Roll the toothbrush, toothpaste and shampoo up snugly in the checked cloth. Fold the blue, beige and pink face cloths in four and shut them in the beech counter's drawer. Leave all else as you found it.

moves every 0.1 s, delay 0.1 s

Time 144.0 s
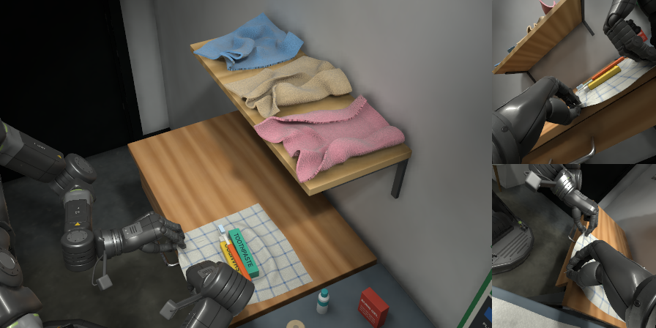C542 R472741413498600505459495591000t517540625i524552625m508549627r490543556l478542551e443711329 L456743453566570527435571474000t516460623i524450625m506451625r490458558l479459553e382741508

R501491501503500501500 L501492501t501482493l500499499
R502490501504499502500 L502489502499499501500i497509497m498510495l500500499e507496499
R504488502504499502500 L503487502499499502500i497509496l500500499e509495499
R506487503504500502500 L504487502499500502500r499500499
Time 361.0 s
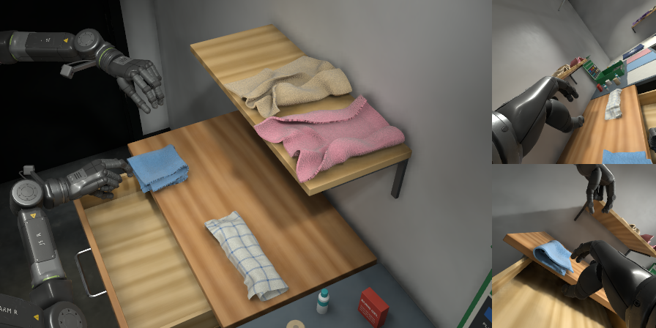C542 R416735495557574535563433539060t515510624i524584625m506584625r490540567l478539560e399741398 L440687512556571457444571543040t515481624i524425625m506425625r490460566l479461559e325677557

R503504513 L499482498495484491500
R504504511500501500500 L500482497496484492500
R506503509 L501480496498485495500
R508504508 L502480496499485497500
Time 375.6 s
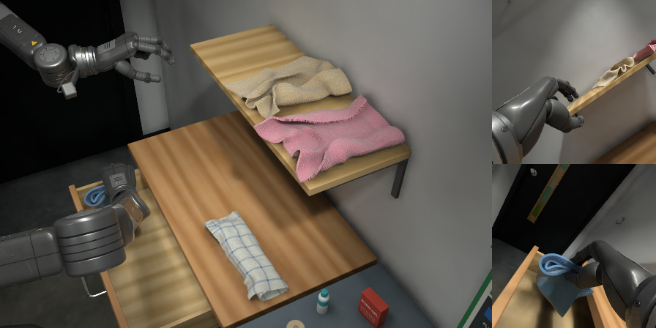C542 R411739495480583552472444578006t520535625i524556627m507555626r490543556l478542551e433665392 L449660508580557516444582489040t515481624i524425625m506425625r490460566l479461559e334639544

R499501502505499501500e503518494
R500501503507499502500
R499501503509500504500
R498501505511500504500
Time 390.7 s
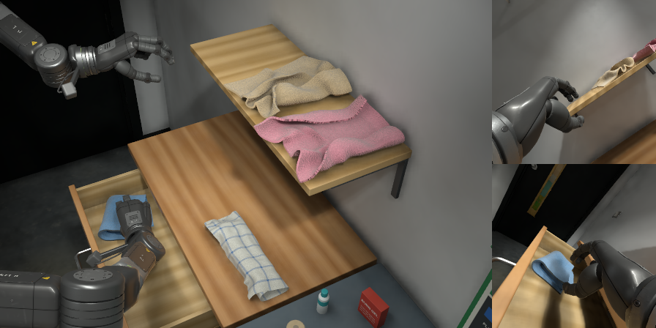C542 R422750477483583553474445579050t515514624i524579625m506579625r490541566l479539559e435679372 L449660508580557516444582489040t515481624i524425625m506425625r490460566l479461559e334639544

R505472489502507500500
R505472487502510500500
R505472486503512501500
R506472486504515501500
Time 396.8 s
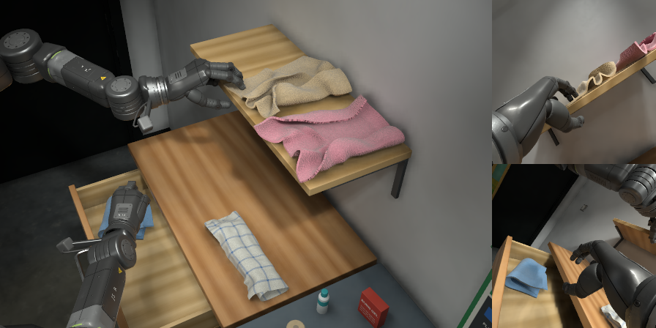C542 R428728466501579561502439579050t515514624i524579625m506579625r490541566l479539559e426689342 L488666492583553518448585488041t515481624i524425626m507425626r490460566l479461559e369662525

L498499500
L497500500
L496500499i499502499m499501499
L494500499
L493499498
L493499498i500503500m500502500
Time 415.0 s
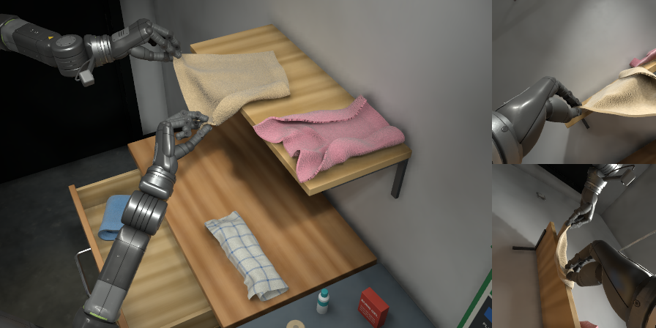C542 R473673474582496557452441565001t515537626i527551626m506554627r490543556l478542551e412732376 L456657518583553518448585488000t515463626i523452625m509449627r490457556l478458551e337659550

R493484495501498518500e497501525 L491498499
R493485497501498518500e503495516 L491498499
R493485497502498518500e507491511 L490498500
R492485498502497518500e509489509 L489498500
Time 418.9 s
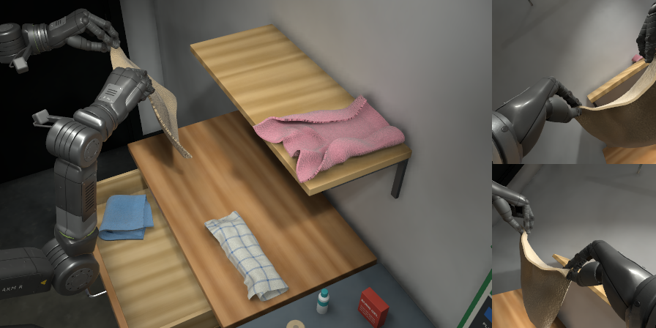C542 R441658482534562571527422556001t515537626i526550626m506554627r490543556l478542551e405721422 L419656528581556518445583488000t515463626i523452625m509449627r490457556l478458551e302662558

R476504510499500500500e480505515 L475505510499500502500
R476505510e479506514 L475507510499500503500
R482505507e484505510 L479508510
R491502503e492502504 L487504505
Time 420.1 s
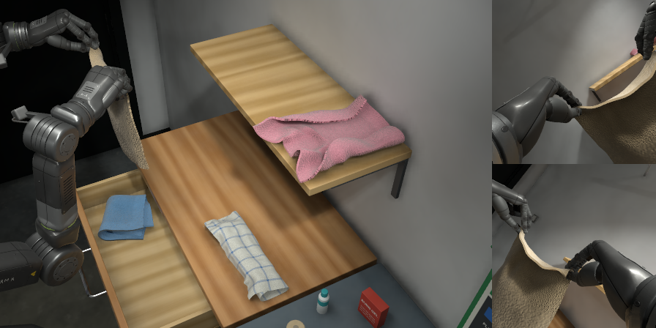C542 R430660488534563570527422557001t515537626i526550626m506554627r490543556l478542551e394723430 L406660534578560517442580488000t515463626i523452625m509449627r490457556l478458551e285668557

hold
hold
hold
hold
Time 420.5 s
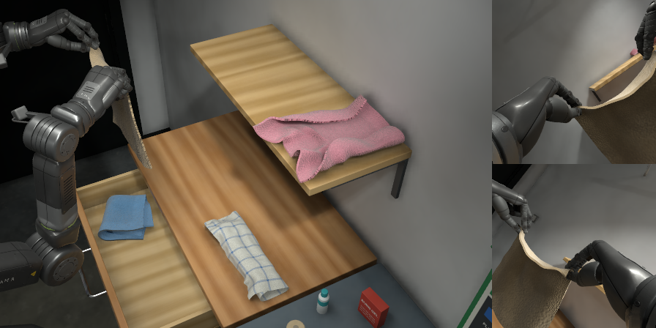C542 R430660488534563570527422557001t515537626i526550626m506554627r490543556l478542551e394723430 L406660534578560517442580488000t515463626i523452625m509449627r490457556l478458551e285668557

hold
hold
hold
hold
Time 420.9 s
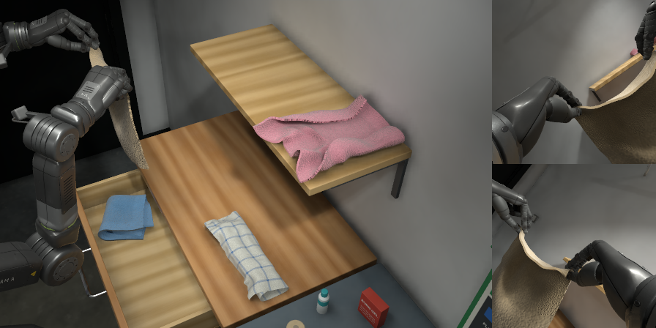C542 R430660488534563570527422557001t515537626i526550626m506554627r490543556l478542551e394723430 L406660534578560517442580488000t515463626i523452625m509449627r490457556l478458551e285668557

hold
hold
hold
hold
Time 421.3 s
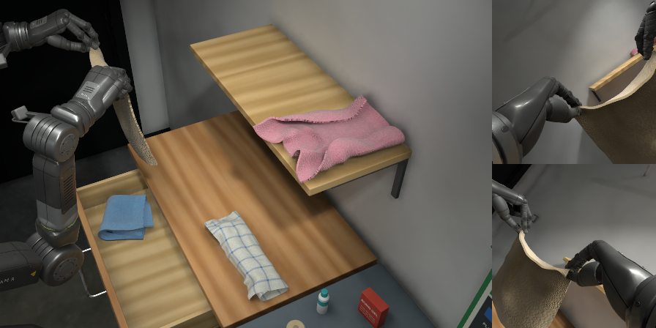C542 R430660488534563570527422557001t515537626i526550626m506554627r490543556l478542551e394723430 L406660534578560517442580488000t515463626i523452625m509449627r490457556l478458551e285668557

hold
hold
hold
hold
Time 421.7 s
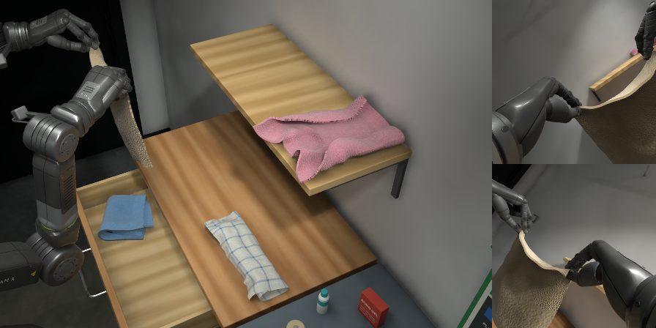C542 R430660488534563570527422557001t515537626i526550626m506554627r490543556l478542551e394723430 L406660534578560517442580488000t515463626i523452625m509449627r490457556l478458551e285668557

hold
hold
hold
hold
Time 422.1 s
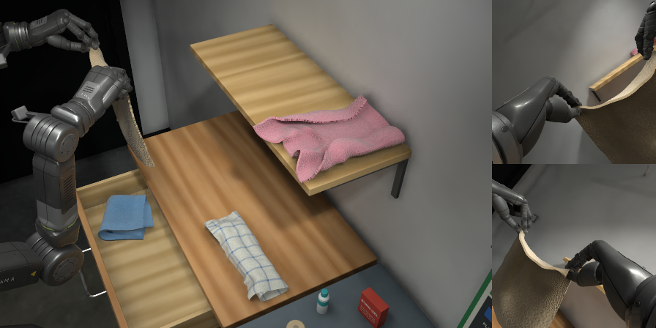C542 R430660488534563570527422557001t515537626i526550626m506554627r490543556l478542551e394723430 L406660534578560517442580488000t515463626i523452625m509449627r490457556l478458551e285668557

hold
hold
hold
hold
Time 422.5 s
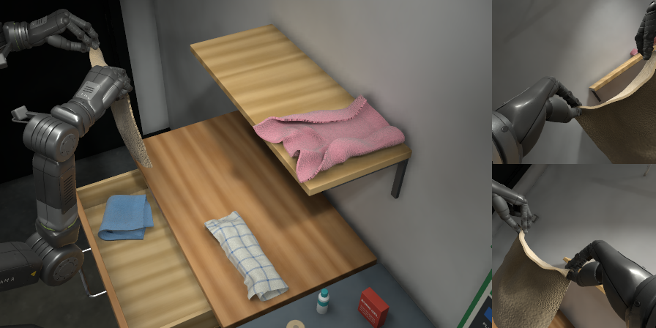C542 R430660488534563570527422557001t515537626i526550626m506554627r490543556l478542551e394723430 L406660534578560517442580488000t515463626i523452625m509449627r490457556l478458551e285668557

hold
hold
hold
hold
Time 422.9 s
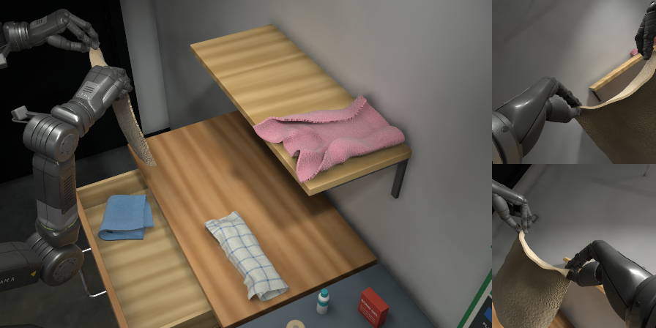C542 R430660488534563570527422557001t515537626i526550626m506554627r490543556l478542551e394723430 L406660534578560517442580488000t515463626i523452625m509449627r490457556l478458551e285668557

hold
hold
hold
hold
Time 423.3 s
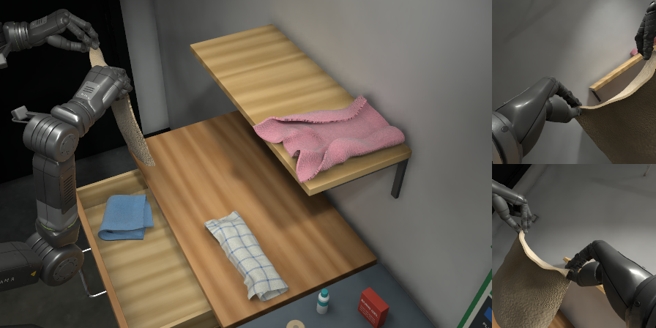C542 R430660488534563570527422557001t515537626i526550626m506554627r490543556l478542551e394723430 L406660534578560517442580488000t515463626i523452625m509449627r490457556l478458551e285668557

hold
hold
hold
hold
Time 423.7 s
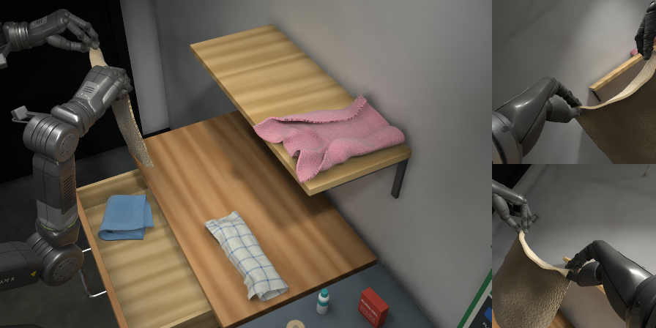C542 R430660488534563570527422557001t515537626i526550626m506554627r490543556l478542551e394723430 L406660534578560517442580488000t515463626i523452625m509449627r490457556l478458551e285668557

hold
hold
hold
hold
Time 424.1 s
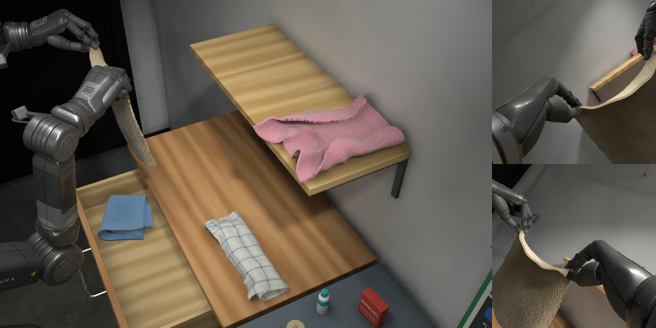C542 R430660488534563570527422557001t515537626i526550626m506554627r490543556l478542551e394723430 L406660534578560517442580488000t515463626i523452625m509449627r490457556l478458551e285668557

hold
hold
hold
hold
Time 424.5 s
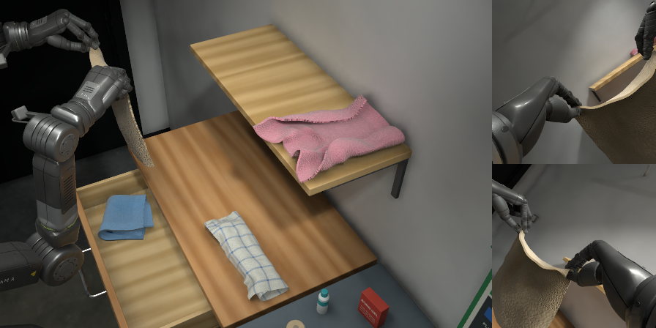C542 R430660488534563570527422557001t515537626i526550626m506554627r490543556l478542551e394723430 L406660534578560517442580488000t515463626i523452625m509449627r490457556l478458551e285668557

hold
hold
hold
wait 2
R500499498500499500500
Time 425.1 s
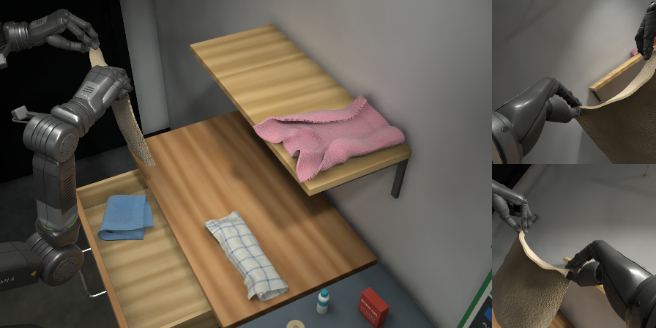C542 R430660488534563570527422557001t515537626i526550626m506554627r490543556l478542551e394723430 L406660534578560517442580488000t515463626i523452625m509449627r490457556l478458551e285668557

R500499498500498500500 L500500499500499500500
R500499498501497500500e505500496 L500502499
R500499499501495500500e507501493 L499504498
R501499499501494500500 L499505499500500501500
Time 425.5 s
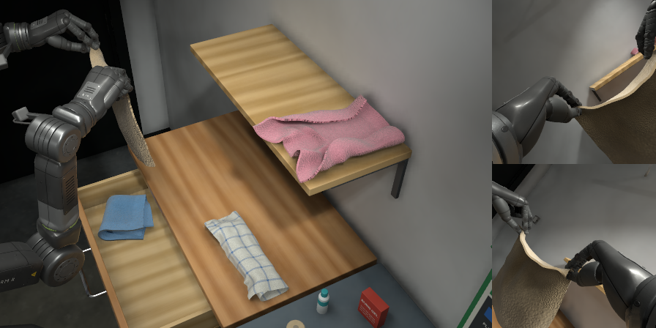C542 R430660488532563571526422557001t515537626i526550626m506554627r490543556l478542551e395724429 L406661535578560517442580487000t515463626i523452625m509449627r490457556l478458551e285668557

R501499499501493500500e509501492 L499505499
R500500499501492500500e511502489 L499506499
R500500499501492499500e511501489 L499506499500500501500
R500500499502492499500e509501489 L499505499
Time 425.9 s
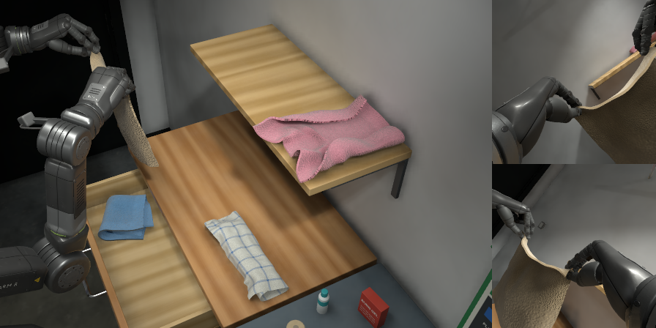C542 R430661488524562575520421559001t515537626i526550626m506554627r490543556l478542551e399724425 L406664535578561517441580487000t515463626i523452625m509449627r490457556l478458551e284669557

R500501499502492500500e509501489 L498505500500500501500
R500501499501492500500e509500489 L498505500
R500501500501492500500e509500489 L497505500500500501500
R500500500502492500500e509500489 L497505500
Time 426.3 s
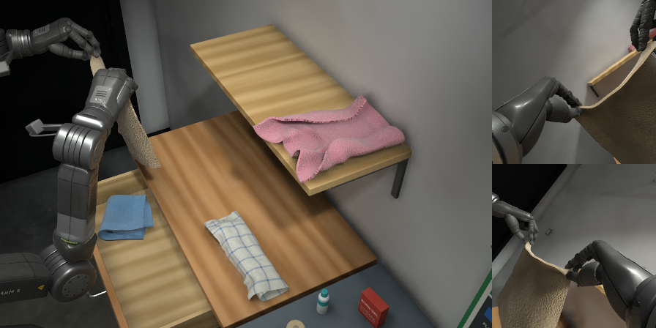C542 R430661489516560578512420559001t515537626i526550626m506554627r490543556l478542551e403724420 L406667535577562517440579487000t515463626i523452625m509449627r490457556l478458551e283670557

R499501500501492500500e509500490 L497505500500500501500
R499501500501492500500e508499490 L498505501
R499502500501492500500e507499490 L497505501499499501500
R498503501502492500500e506500491 L496505502499499502500
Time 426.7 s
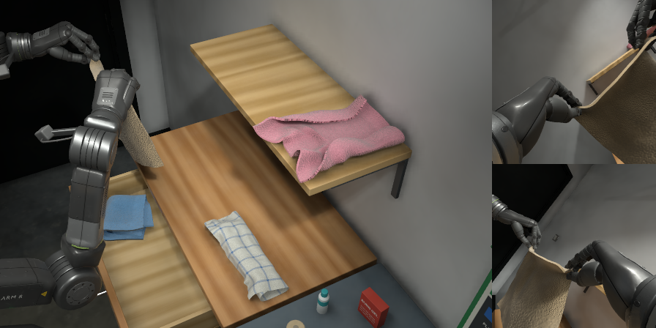C542 R430662489506559580505419559001t515537626i526550626m506554627r490543556l478542551e407724416 L405669536576563517439578487000t515463626i523452625m509449627r490457556l478458551e282671556

R497505502501492500500e505502491 L496505501
R496508503501492500500e503503491 L496505502
R495510503501492500500e502504491 L496505502500500501500
R493513504502492500500e502506488 L496505502
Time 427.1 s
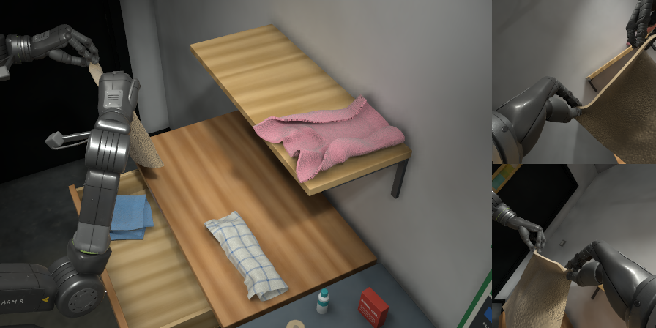C542 R428665491497558581498419558001t515537626i527550626m506554627r490543556l478542551e409725412 L403672537575564517438577485000t515463626i523452625m509449627r490457556l478458551e280672556

R492514504502492500500e503505486 L495504502500500501500
R492515505501492500500e503504486 L495504501500501502500
R492515505501492500500e503503487 L495504502
R492514505501493501500e502503490 L495504502500500501500
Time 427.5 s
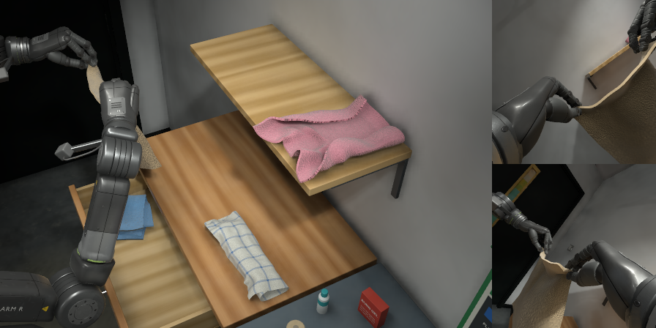C542 R425671493487557581491418556001t515537626i526550626m506554627r490543556l478542551e410727406 L401675538574566517436575485000t515463626i523452625m509449627r490457556l478458551e277673555

R494512504501494501500e501503493 L496503501
R495508503500496500500e502501495 L497501500500500501500
R497505501500498500500e503500495 L498500500
hold
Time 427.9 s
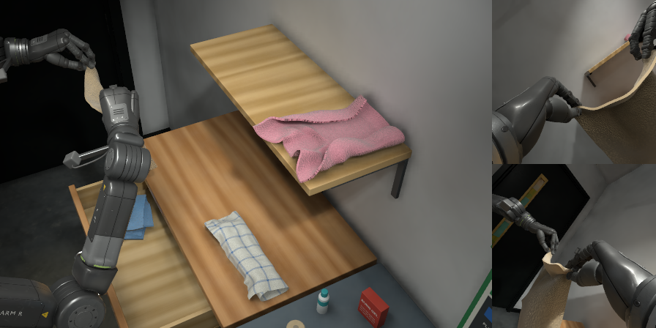C542 R422676496480556580487417554001t515537626i526550626m506554627r490543556l478542551e411728402 L400677540573567516435575485000t515463626i523452625m509449627r490457556l478458551e275674554

hold
hold
hold
hold
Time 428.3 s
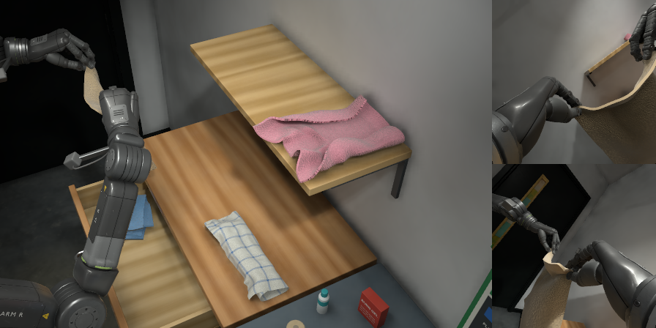C542 R422677496479556580487417554001t515537626i526550626m506554627r490543556l478542551e412728401 L400677540573567516435574485000t515463626i523452625m509449627r490457556l478458551e275674554

hold
hold
hold
hold
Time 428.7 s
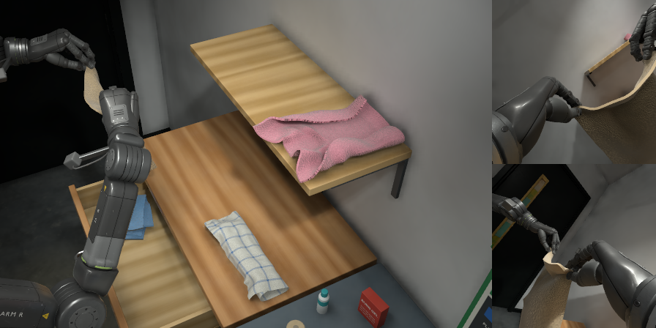C542 R422677496479556580487417554001t515537626i526550626m506554627r490543556l478542551e412728401 L400677540573567516435574485000t515463626i523452625m509449627r490457556l478458551e275674554

hold
hold
Re502498497
Re513491483
R499499498500500499500e524483469
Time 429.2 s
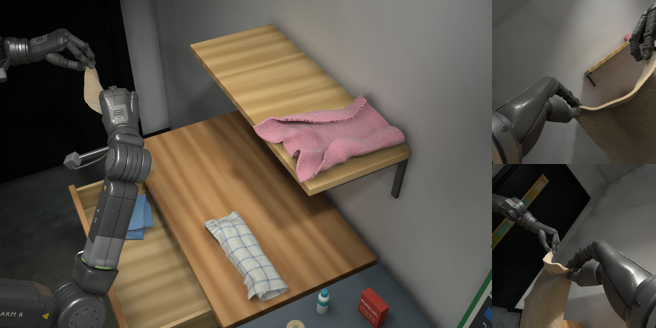C542 R422677496479556580487417554001t515537626i526550626m506554627r490543556l478542551e412728401 L400677540573567516435574485000t515463626i523452625m509449627r490457556l478458551e275674554

Re527476464
Re525472466
Re523469468
Re521467472
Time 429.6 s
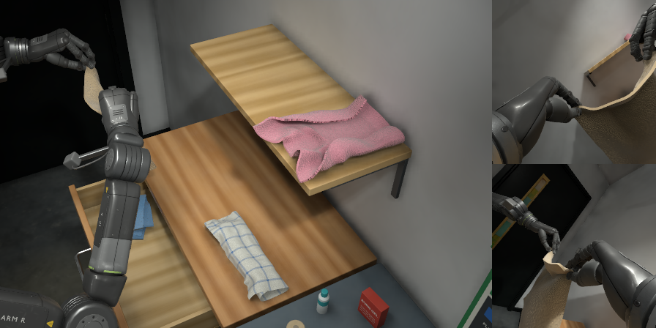C542 R422677496479556580486417554001t515537626i526550626m506554627r490543556l478542551e422719387 L400677540573567516435574486000t515463626i523452625m509449627r490457556l478458551e275674554

Re517466476
Re514466480
Re512467483
Re509469486
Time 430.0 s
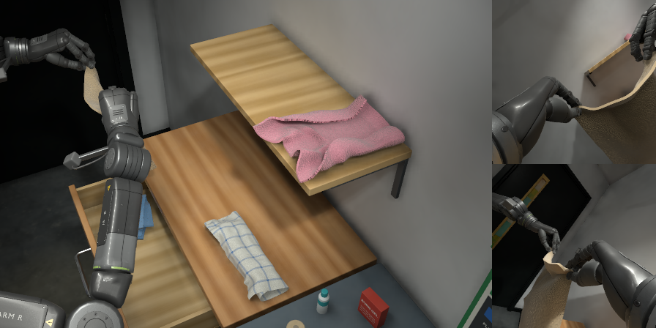C542 R422677496479556580486417554001t515537626i526550626m506554627r490543556l478542551e430704376 L400677540573567516435574485000t515463626i523452625m509449627r490457556l478458551e275674554

Re507472490
Re505474492
Re504476494
R500498499e503478495
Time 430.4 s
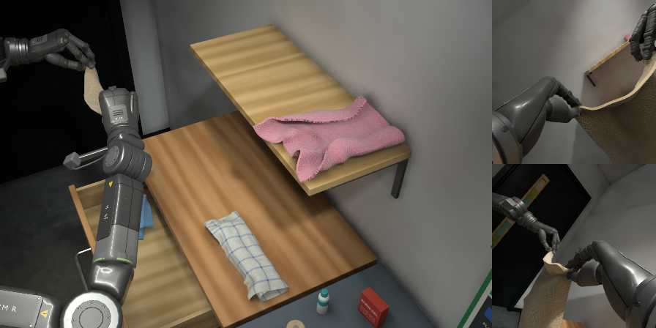C542 R422677496479556580486417554001t515537626i526550626m506554627r490543556l478542551e433692371 L400677540573567516435574485000t515463626i523452625m509449627r490457556l478458551e275674554

Re503480496
Re502481497
Re501483497
Re501484498
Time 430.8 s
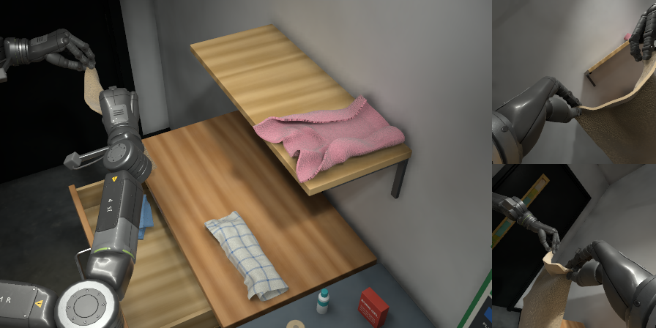C542 R422677496479556580486417554001t515537626i526550626m506554627r490543556l478542551e434683369 L400677540573567516435574485000t515463626i523452625m509449627r490457556l478458551e275674554

Re501485498
hold
Re500494500
hold
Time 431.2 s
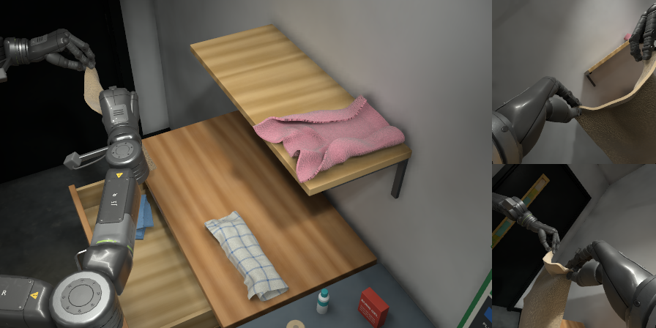C542 R422677496479556580486417554001t515537626i526550626m506554627r490543556l478542551e435677368 L400677540573567516435574485000t515463626i523452625m509449627r490457556l478458551e275674554

R500499498
hold
hold
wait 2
R499498499
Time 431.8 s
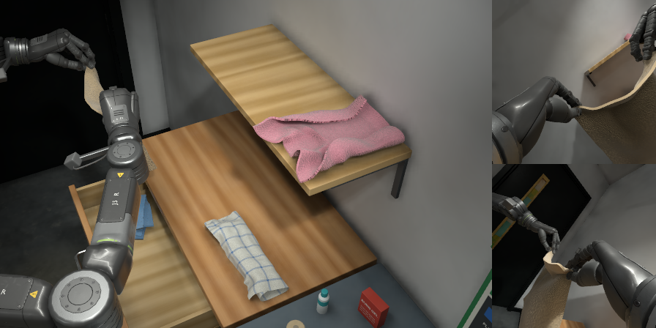C542 R422677496479556580486417554001t515537626i526550626m506554627r490543556l478542551e434677368 L400677540573567516435574485000t515463626i523452625m509449627r490457556l478458551e275674554

R499496501500502500500
R498494504499505500500
R497492507499508500500
R497491508498511500500
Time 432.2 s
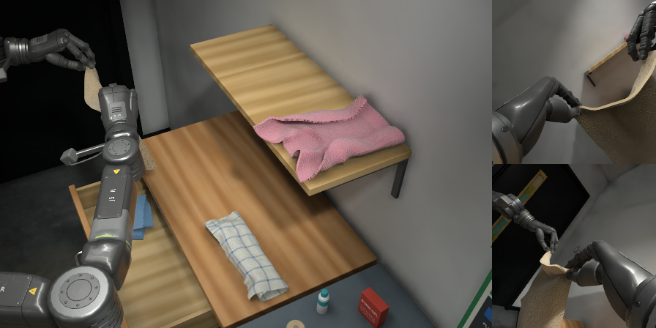C542 R422676498483557581489418555001t515537626i526550626m506554627r490543556l478542551e435675369 L400677540573567516435574485000t515463626i523452625m509449627r490457556l478458551e275674554

R498490508498513499500
R498491507497515499500e498477507
R498494505497516500500e498483508
R498497502497517500500e499491509
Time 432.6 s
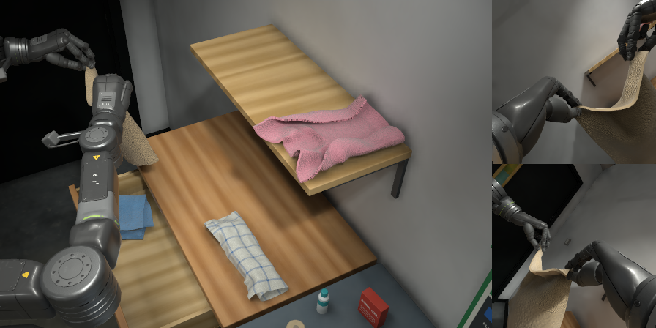C542 R422672502499560580500420560001t515537626i526550626m506554627r490543556l478542551e434666371 L400677540573567516435574485000t515463626i523452625m509449627r490457556l478458551e275674554

R498499498497517500500e500498509
R498502495497517500500e501503508
R498503492497516500500e501505508
R498505490497515501500e501507508
